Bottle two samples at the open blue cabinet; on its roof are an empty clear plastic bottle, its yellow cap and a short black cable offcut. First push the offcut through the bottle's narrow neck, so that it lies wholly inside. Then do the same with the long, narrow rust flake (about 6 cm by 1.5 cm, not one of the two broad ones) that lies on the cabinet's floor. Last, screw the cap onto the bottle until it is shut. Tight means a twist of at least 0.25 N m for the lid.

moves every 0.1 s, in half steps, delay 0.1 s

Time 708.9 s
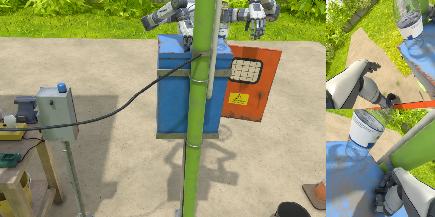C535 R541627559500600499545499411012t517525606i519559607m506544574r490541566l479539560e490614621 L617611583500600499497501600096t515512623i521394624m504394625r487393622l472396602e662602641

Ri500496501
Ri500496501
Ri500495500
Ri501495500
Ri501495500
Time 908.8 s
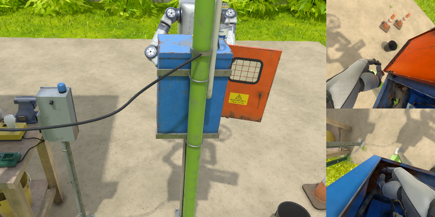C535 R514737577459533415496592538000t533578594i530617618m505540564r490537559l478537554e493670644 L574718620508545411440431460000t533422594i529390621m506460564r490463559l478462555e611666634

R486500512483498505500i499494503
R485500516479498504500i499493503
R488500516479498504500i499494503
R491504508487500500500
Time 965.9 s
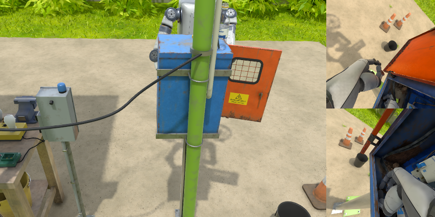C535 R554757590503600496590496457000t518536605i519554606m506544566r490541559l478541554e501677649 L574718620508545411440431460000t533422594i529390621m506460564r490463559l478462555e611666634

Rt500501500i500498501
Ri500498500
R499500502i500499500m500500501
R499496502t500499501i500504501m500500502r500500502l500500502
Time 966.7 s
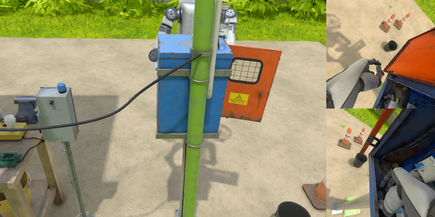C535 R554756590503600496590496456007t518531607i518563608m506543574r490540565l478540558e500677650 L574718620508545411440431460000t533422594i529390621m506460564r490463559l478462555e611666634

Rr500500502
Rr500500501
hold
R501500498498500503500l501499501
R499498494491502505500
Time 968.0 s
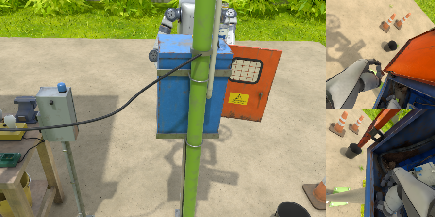C535 R553755586491597478589499455008t518531607i518563608m506543574r490540566l479539560e500679653 L574718620508545411440431460000t533422594i529390621m506460564r490463559l478462555e611666634

hold
R497502498497500500500
R497504495496500502500
R497506498
R498506499
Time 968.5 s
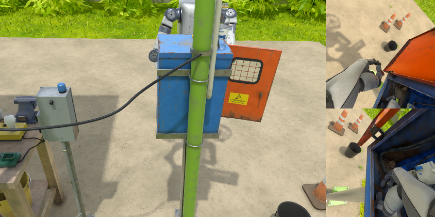C535 R552756585490597477589499455008t518531607i518563608m506543574r490540566l479539560e500679653 L574718620508545411440431460000t533422594i529390621m506460564r490463559l478462555e611666634

R500504500
R500502500
R499502502
R496502502
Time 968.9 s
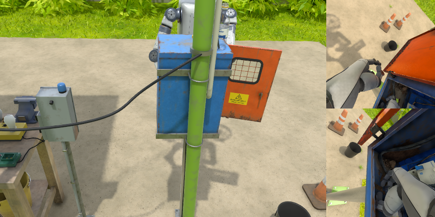C535 R552757585490597477589498455008t518531606i518563608m506543574r490540566l479539560e500679653 L574718620508545411440431460000t533422594i529390621m506460564r490463559l478462555e611666634

R493502502499500502500t500499500
R492502504
R493502505i499500500
R495502503497500500500t499499501
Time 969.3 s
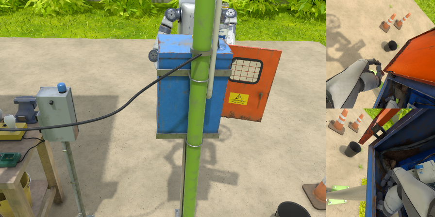C535 R551757586489596476589499455008t518531606i518564607m506543574r490540566l479539560e499679654 L574718620508545411440431460000t533422594i529390621m506460564r490463559l478462555e611666634

hold
hold
hold
R500500497
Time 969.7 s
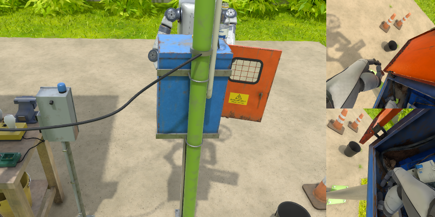C535 R551757586489596475589498455008t517531606i518564608m506543574r490540566l479539560e499679655 L574718620508545411440431460000t533422594i529390621m506460564r490463559l478462555e611666634

R502500494
R503500492500500497500
R502502494t500499501
R500504497
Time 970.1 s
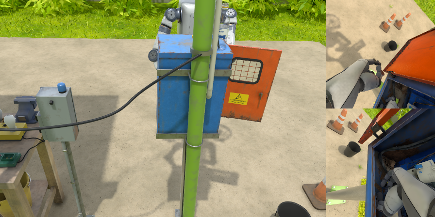C535 R551757585490596475589497455008t517530606i518564608m506543574r490540566l479539560e499679654 L574718620508545411440431460000t533422594i529390621m506460564r490463559l478462555e611666634

R498506499
hold
Rt500499501
hold
R500506500
Rt500504501i500495500
hold
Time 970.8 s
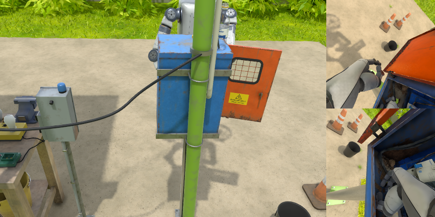C535 R551757585490596475589497455008t517530606i518563608m506543574r490540566l479539560e499679653 L574718620508545411440431460000t533422594i529390621m506460564r490463559l478462555e611666634

Ri501495500
Rt500503500i500495500
Ri500501500
Ri500501500
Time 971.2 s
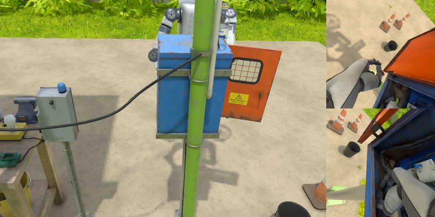C535 R551757585490596475589497455003t517533606i518558608m506543574r490540566l479539560e499679653 L574718620508545411440431460000t533422594i529390621m506460564r490463559l478462555e611666634

Rt501500499i501498499m500500499r500500499l500500499
Rt501501499i501496499m500500497r500500497l500500497
hold
Rt500502499i500496499m500500497r500500497
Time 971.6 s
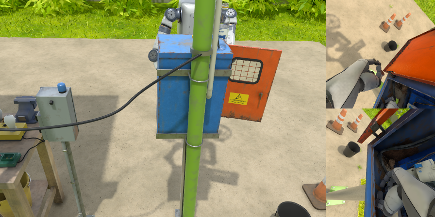C535 R551757585490596475589497455003t518533606i519559607m506543572r490540564l479539557e499679653 L574718620508545411440431460000t533422594i529390621m506460564r490463559l478462555e611666634

Rm500500497r500500497l501501498
hold
Rm500500497r500500497l501501498
Rm500500497r500500497l500500498
R500504500
R500502500m500500497r500501498l500501498
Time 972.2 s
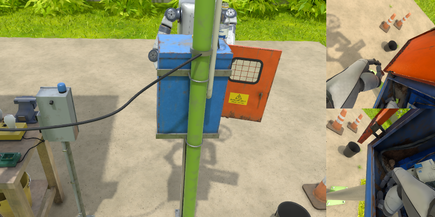C535 R551757585490596475589497455003t517534606i518559607m506544567r490540559l479540554e499679653 L574718620508545411440431460000t533422594i529390621m506460564r490463559l478462555e611666634

R500500500
R500498500
R500496500m500501500r500502499
R500494500t501500500i501497499m500501501r500502500
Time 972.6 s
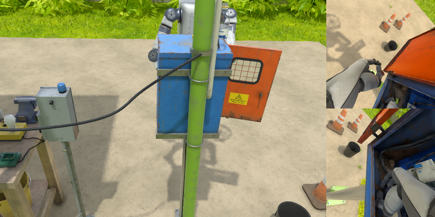C535 R551756585490596475589497455003t517534606i518559608m506544565r490541558l479541552e499679653 L574718620508545411440431460000t533422594i529390621m506460564r490463559l478462555e611666634

R500492500m500500502r500501501l500499501
R500492500m500500502l500499502
Rt500501499r500499502
hold
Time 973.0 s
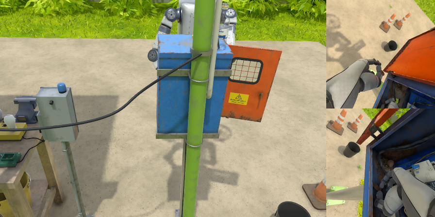C535 R551755585490596475589497455003t518533607i519558608m506544567r490542559l478540554e498679654 L574718620508545411440431460000t533422594i529390621m506460564r490463559l478462555e611666634

hold
L519508505506486505500
L537516508511474511500
L545518510515470514500
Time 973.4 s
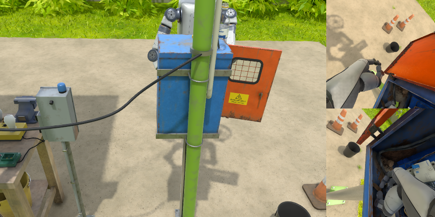C535 R551755585490596475589497455003t518533606i519558608m506544567r490541560l478540554e498679654 L580720622516550415450430449000t533422594i529390621m506460564r490463559l478462555e616667634

L543518510515468514500
L541516512513468513500
L540512511510468513500e545496504
L540508511510466513500e544486499
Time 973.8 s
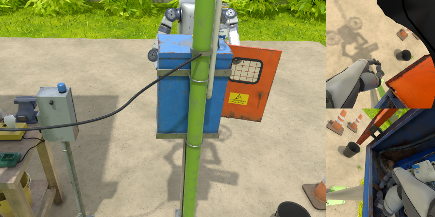C535 R551755585490596475589497455003t518533606i519558608m506544567r490541560l478540554e498679654 L588724624528559424469431434000t533422594i529390621m506460564r490463559l478462555e626667636

L538506510510466513500e545490504
L537506511509466512500e546496513
L536504513509466512500
L534500511507466511500
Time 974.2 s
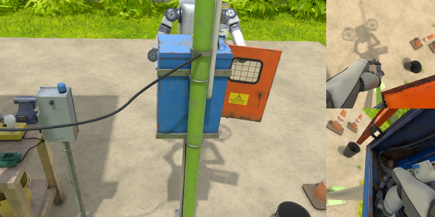C535 R551755585490596475589497455003t518533606i519558608m506544567r490541560l478540554e498679654 L597725627540567438494434425000t533422594i529390621m506460564r490463559l478462555e636665638

L534500511507466511500
L534498509506466512500
L532494507504466511500
L531492509503466510500
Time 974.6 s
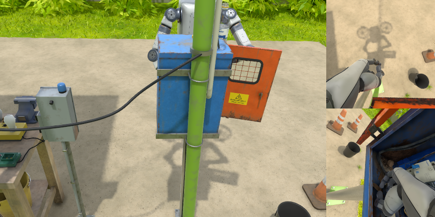C535 R551755585490596475589497455003t518533606i519558608m506544567r490541560l478540554e498679654 L604725630548574453520438424000t533422594i529390621m506460564r490463559l478462555e646664643

L531492509503466510500
L531490506503466510500
L532486505503464510500
L529484505501464508500
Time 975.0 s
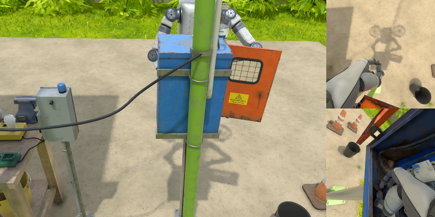C535 R551755585490596475589497455003t518533606i519558608m506544567r490541560l478540554e498679654 L611722632553579468544442431000t533422594i529390621m506460564r490463559l478462555e655660648

L528484504501464508500
L529482502498464509500
L529478502498464509500
L529476502498466509500
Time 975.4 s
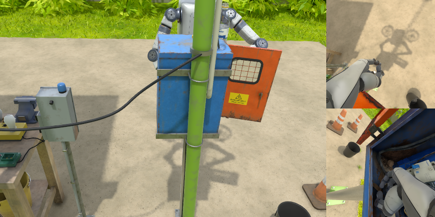C535 R551755585490596475589497455003t518533606i519558608m506544567r490541560l478540554e498679654 L617718634554582483565446447000t533422594i529390621m506460564r490463559l478462555e664655654

L530474501498464506500
L528472499498464506500
L527470501497464508500
L527468501495464506500
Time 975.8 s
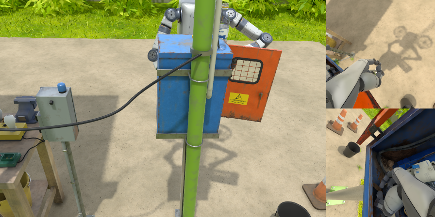C535 R551755585490596475589497455003t518533606i519558608m506544567r490541560l478540554e498679654 L624711634551586497582450471000t533422594i529390621m506460564r490463559l478462555e671648661

L527464498495464506500
L527462498495464506500
L527460498493466505500
L525456497493466505500
